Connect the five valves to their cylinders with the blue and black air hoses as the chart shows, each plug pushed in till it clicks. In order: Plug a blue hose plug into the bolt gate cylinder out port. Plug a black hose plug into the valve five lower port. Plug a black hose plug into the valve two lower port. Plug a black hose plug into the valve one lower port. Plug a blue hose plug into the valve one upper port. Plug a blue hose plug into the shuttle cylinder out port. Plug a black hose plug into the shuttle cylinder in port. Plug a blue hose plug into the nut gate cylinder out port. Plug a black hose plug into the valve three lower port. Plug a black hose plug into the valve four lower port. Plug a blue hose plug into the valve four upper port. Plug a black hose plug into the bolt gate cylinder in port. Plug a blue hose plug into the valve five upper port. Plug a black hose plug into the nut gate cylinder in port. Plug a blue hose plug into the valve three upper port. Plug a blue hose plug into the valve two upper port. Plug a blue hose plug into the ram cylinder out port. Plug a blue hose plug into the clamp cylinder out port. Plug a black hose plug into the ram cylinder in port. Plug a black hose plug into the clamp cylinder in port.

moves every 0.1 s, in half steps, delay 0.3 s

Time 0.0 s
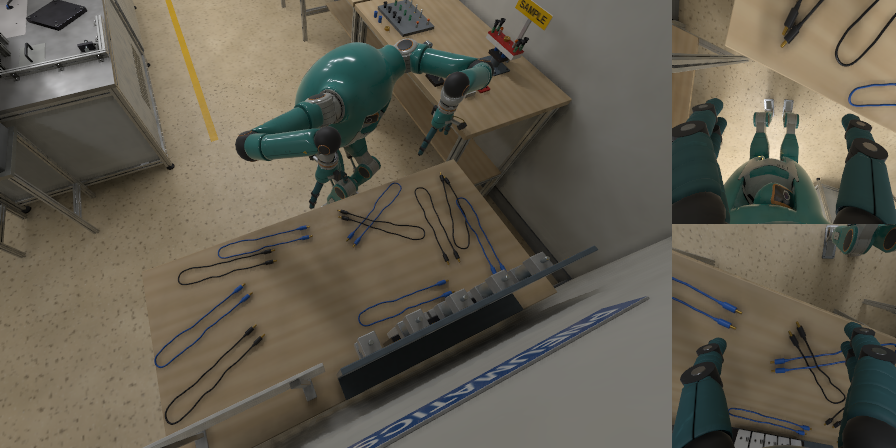C562 R505707389499600500568500573126t500425646i512574647m488574647e443682413 L600706445500600499432499427126t500575645i512426647m488426647e643676500

hold
R500494500 L500494500
R500482500e500486500 L500482500e498484502
R500468500e498470502 L498466502e496466504
R500454502498500498500e498460502 L498452502498500498500e494454506
R498444502e500454500 L500444500e492448505
R498446500e500452500 L500444500e489444507
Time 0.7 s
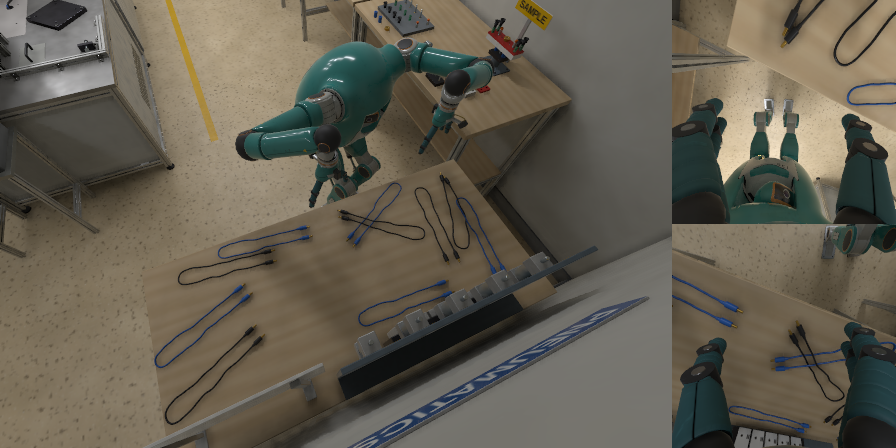C562 R505704389500600500568500573126t500425646i512574647m488574647e443681413 L600703446500600499432499427126t500575645i512426647m488426647e643675501

R500452500e500450502 L500450500e491446509
R500456500e500456502 L500456500e491450509
R500462502e498462502 L500462502e491456509
R500460502e498462500 L498462502e491456511
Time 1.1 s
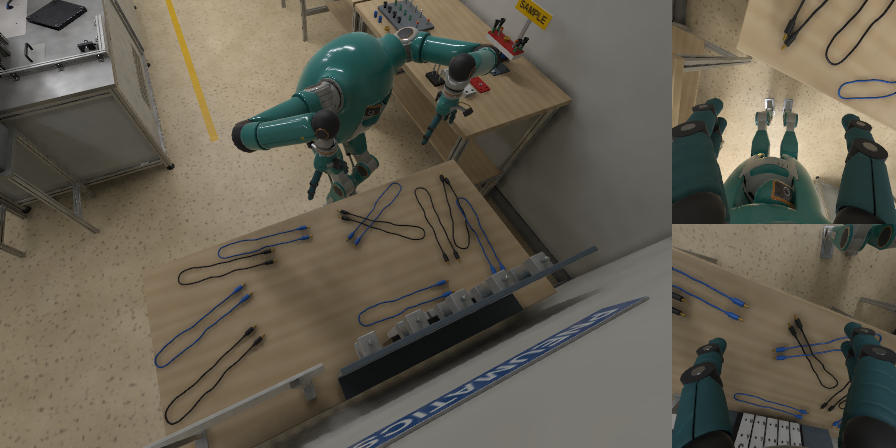C562 R504693389501600500568500573126t500425646i512574647m488574647e443671413 L599691446501600499432499427126t500575645i512426647m488426647e641663502

R500458500e498458502 L500458500e489450513
R500462500e498462502 L500462500e489452513
R500470500e498466500 L500472500e489462511
R500476498e496458506 L502480498e487464515
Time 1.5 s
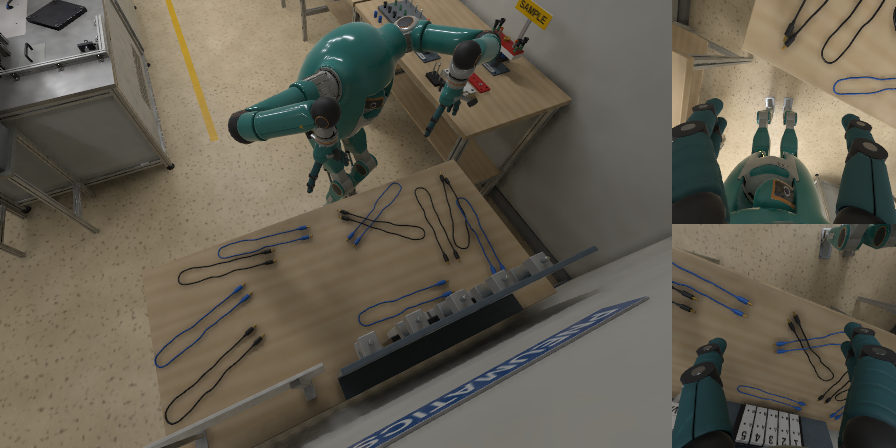C562 R504682389501600500568500573126t500425646i512574647m488574647e443659414 L599681446501600499432499427126t500575645i512426647m488426647e638650505

R502490496500500502500 L502494496502500502500e491476513
R502504498502500502500e500490500 L502506498
hold
hold
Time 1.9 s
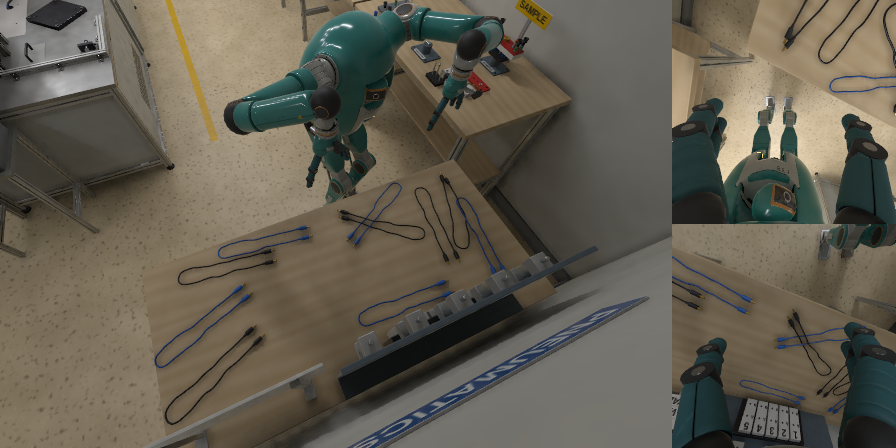C562 R504677389500600500568500573126t500425646i512574647m488574647e443653414 L600676446501600499432500427126t500575645i512426647m488426647e636644507

hold
L500498502
hold
B502497498
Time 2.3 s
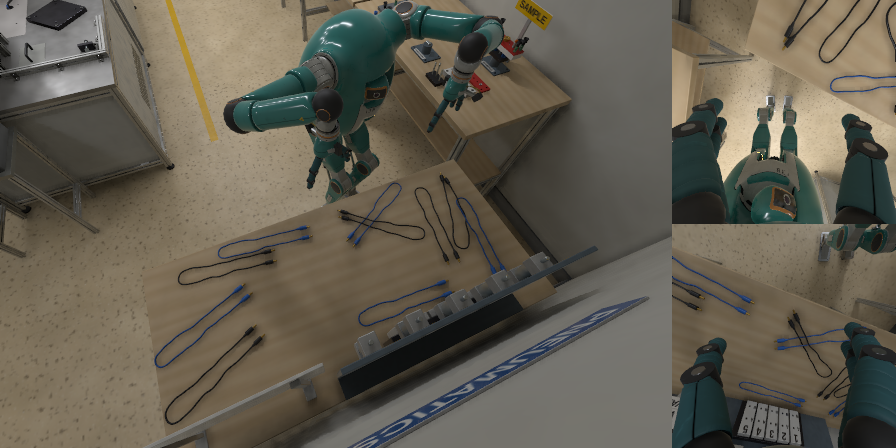C562 R505678389499600501568500573126t500425646i512574647m488574647e443652414 L600677445499600500432500427126t500575645i512426647m488426647e636643507

B503494497
B505490495
B506487494
B508485492
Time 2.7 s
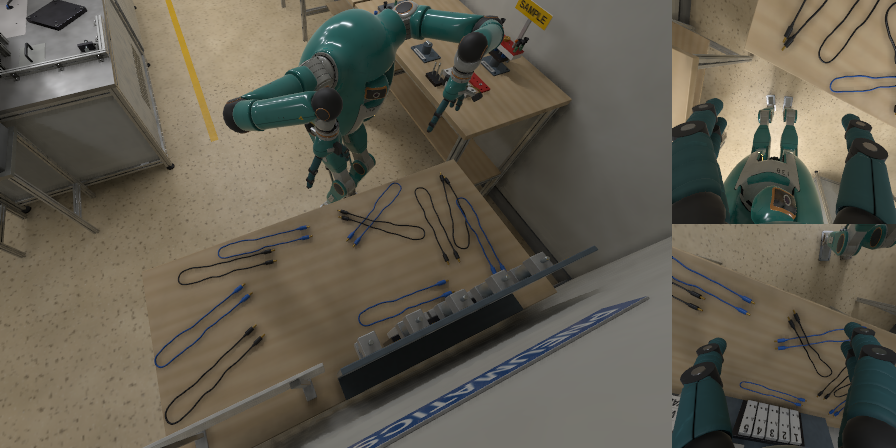C562 R504678388499600500569500573126t500425646i512574647m488574647e442652413 L599677444499600500432499427126t500575645i512426647m488426647e635643505

B509482491
B511479489
B512477488
B513475487
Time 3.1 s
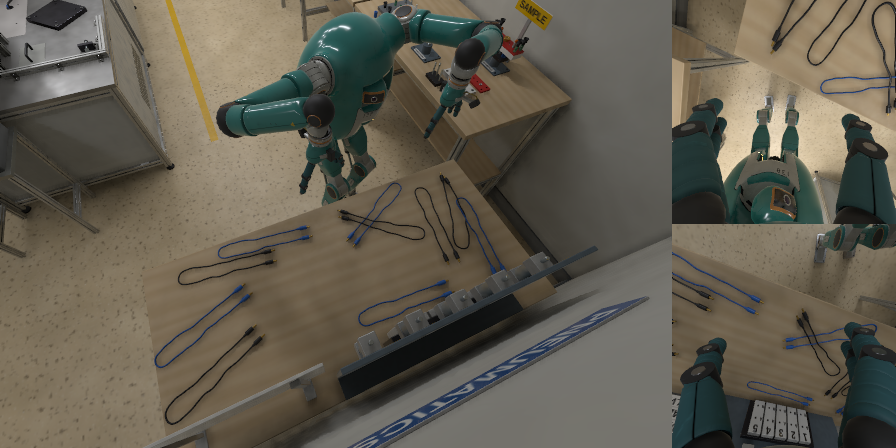C562 R499678382500600500570500572126t500425646i512574647m488574647e439652410 L596677437500600500431499428126t500575645i512426647m488426647e634643499

B514472486
R500500500 B516470484
B517468483
B517466483
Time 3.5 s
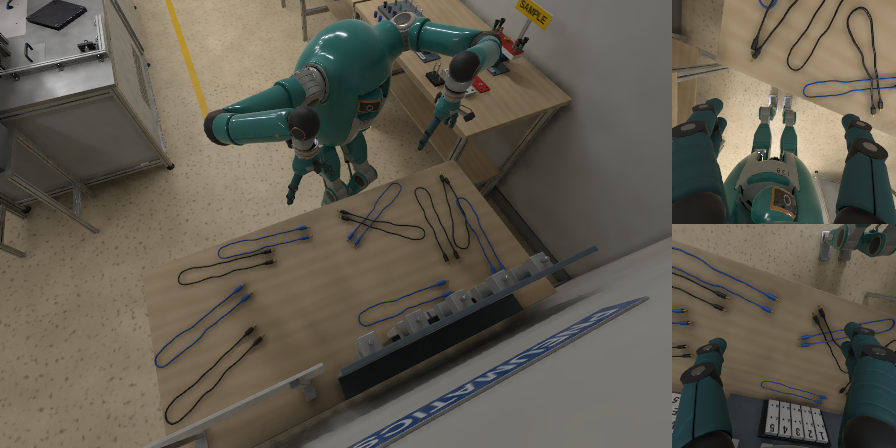C562 R490678371499600500573500568126t500425646i512574647m488574647e429652400 L588677421500600500428499431126t500575645i512426647m488426647e628643480

B518464482
B519463481
B519462480
B520461480
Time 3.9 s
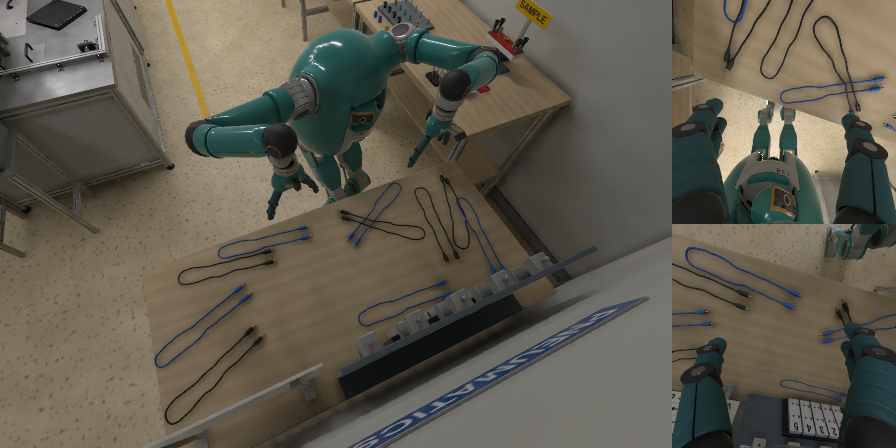C562 R479678359500600501576500565126t500425646i512574647m488574647e421652393 L580677405500600500425499434126t500575645i512426647m488426647e623643465

B520460480
B520459480
B520459479
B521460479
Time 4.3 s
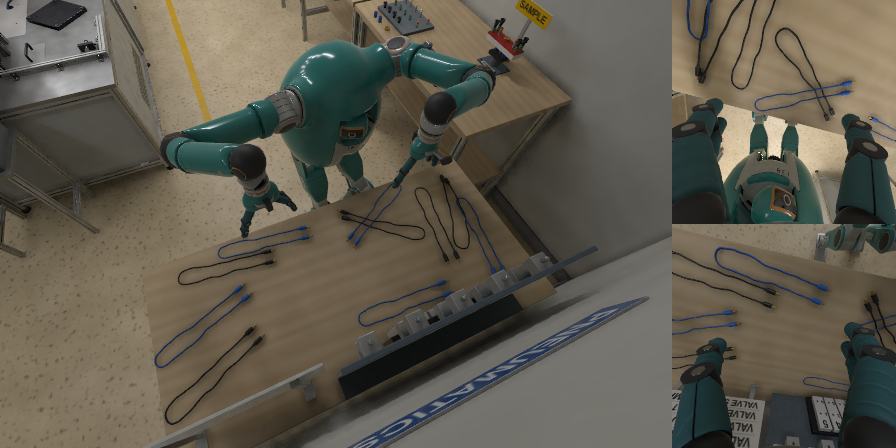C562 R463678344500600501580500561126t500425646i512574647m488574647e408652381 L567677384500600500421499439126t500575645i512426647m488426647e614643442

B521460479
B520460480
B519461480
B519462480
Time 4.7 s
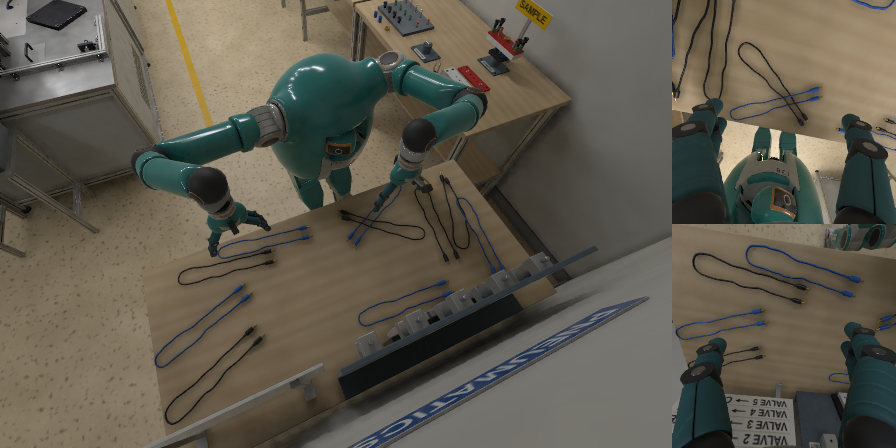C562 R446678330500600501583500555126t500425646i512574647m488574647e394652370 L552677363500600500417500444126t500575645i512426647m488426647e603643418

B519463481
B518465482
B517466483
B516468484
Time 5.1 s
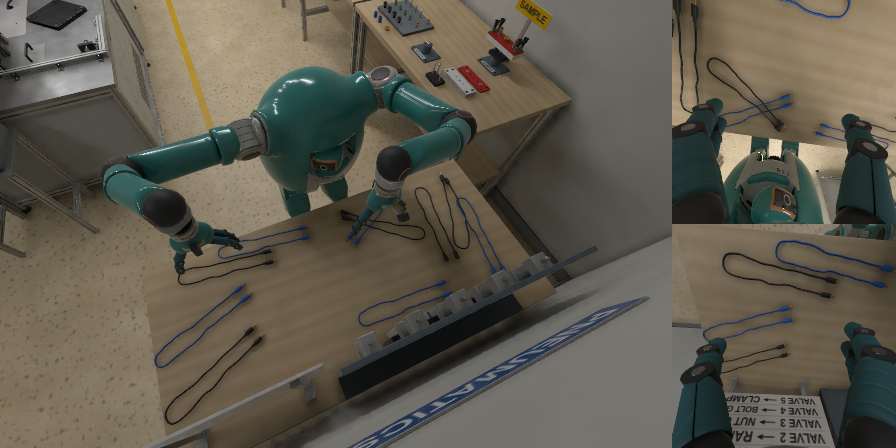C562 R427678316500600501587500550126t500425646i512574647m488574647e376652358 L535677342500600500414500450126t500575645i512426647m488426647e587643390

B516470485
B515472485
B513475486
B511477488
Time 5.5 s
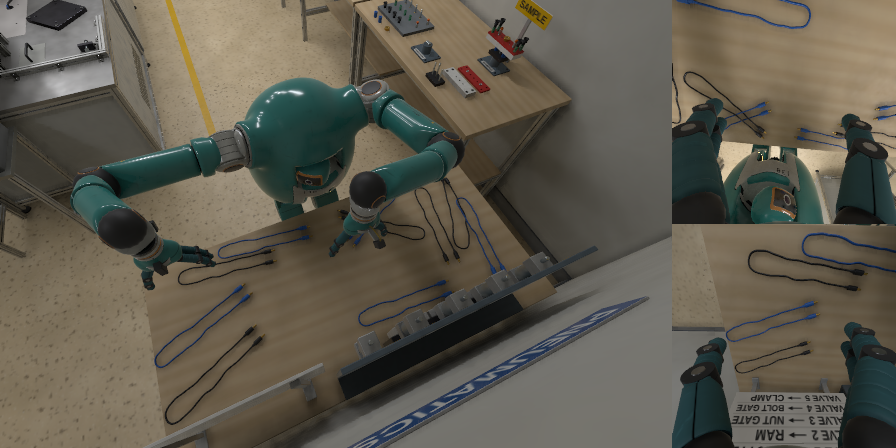C562 R412678306500600501589500545126t500425646i512574647m488574647e363652351 L521677327500600500411500454126t500575645i512426647m488426647e576643373

B510480490
B509482491
B508485492
B507488494
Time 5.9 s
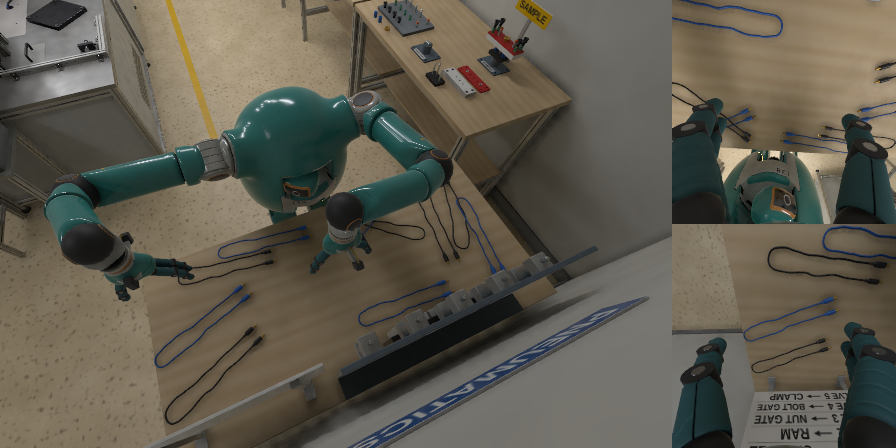C562 R402678300500600501591500542126t500425646i512574647m488574647e355652347 L512677317500600500410500457126t500575645i512426647m488426647e569643362

B505491496
B503494497
hold
hold
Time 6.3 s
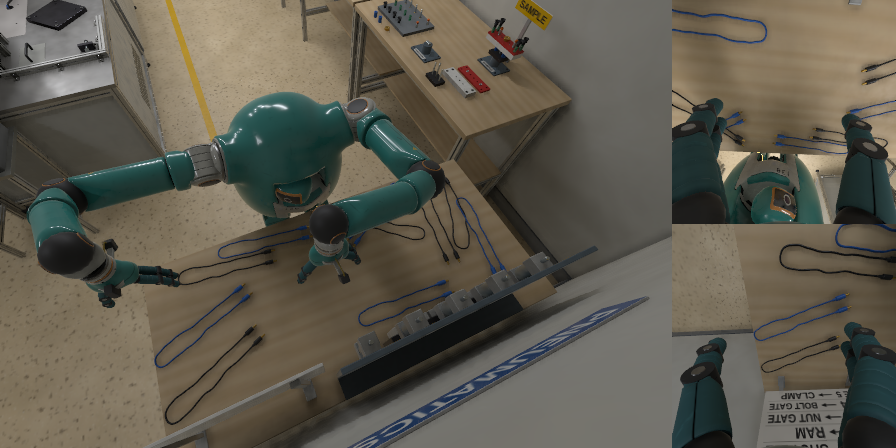C562 R395678296500600501591500540126t500425646i512574647m488574647e349652344 L505677311500600500409500459126t500575645i512426647m488426647e563643354

hold
hold
hold
hold
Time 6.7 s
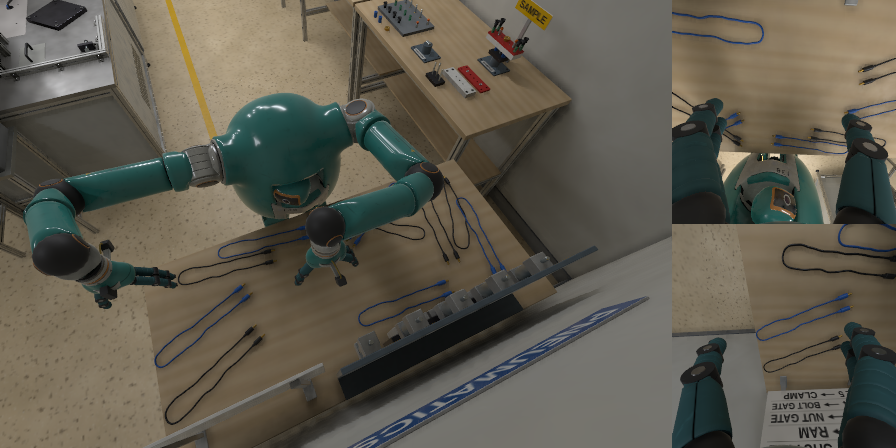C562 R394678296500600501592500540126t500425646i512574647m488574647e348652343 L504677310500600500409499459126t500575645i512426647m488426647e562643352

hold
hold
hold
hold
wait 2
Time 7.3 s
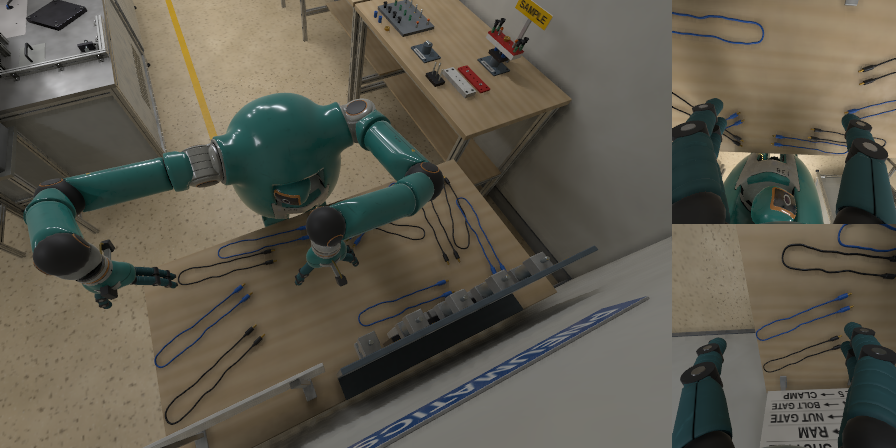C562 R394678295500600501592500540126t500425646i512574647m488574647e348652343 L504677310500600500409499459126t500575645i512426647m488426647e562643352

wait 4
L496500502500500502500
L490502503502498506500
L486502505503498512500e508498505
L479502509505498516500e512494507
L473502512505496520500e514496507
L467502514506492524500e514500507
L463494516508490529500e517496511
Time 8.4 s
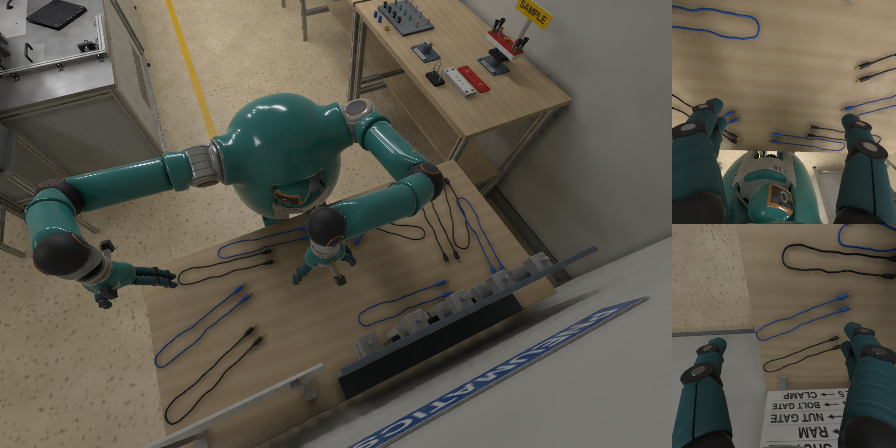C562 R394678295500600501592500540126t500425646i512574647m488574647e348652343 L502677311495600501409496459126t500575645i512426647m488426647e562643353

L457494519510490533500e519496511
L453492521514486537500e521500511
L451480521517482539500e523498514
L449472521519480543500e523494516
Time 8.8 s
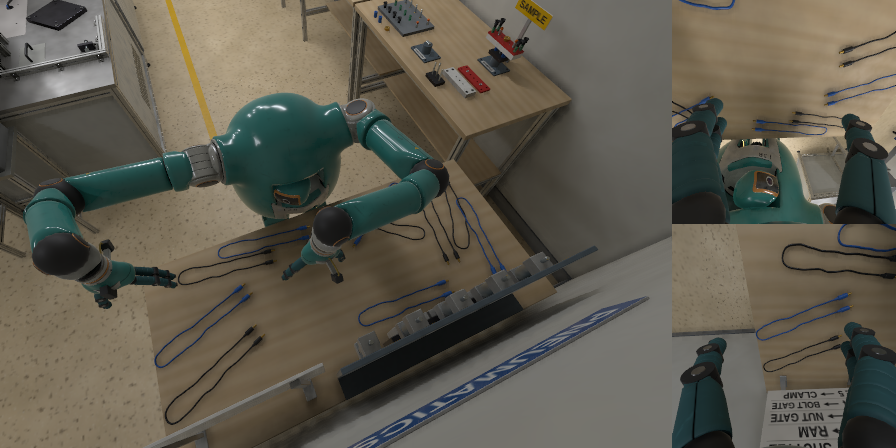C562 R394678295500600501592500540126t500425646i512574647m488574647e348652344 L495677314477597505413482454126t500575645i512426647m488426647e565642355

L449466519523476546500e529502518
L449452515525472548500e529498520
L455448507531466550500e529500520
L460436497535462552500e532498524
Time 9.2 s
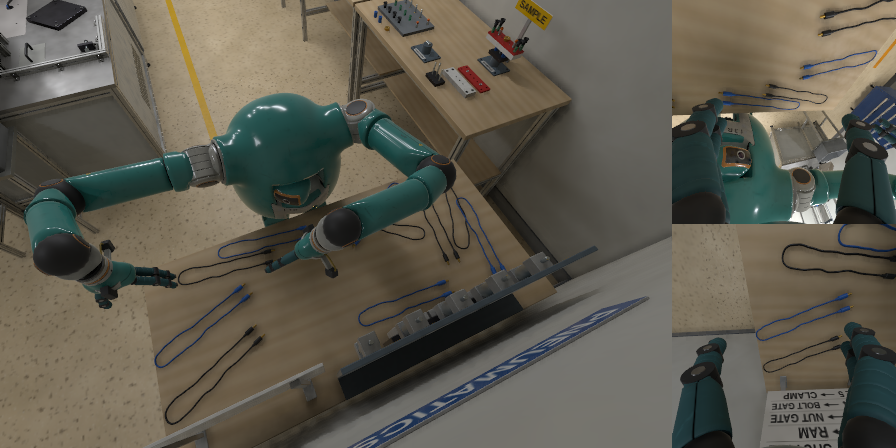C562 R394678295500600501592500540126t500425646i512574647m488574647e348652343 L484673318450586511427465440126t500575645i512426647m488426647e570642357

L469430486539458553500e532498526
L482430473543454553500e532500526
L497426458545448553500e534498530
L512432443549444553500e534500530
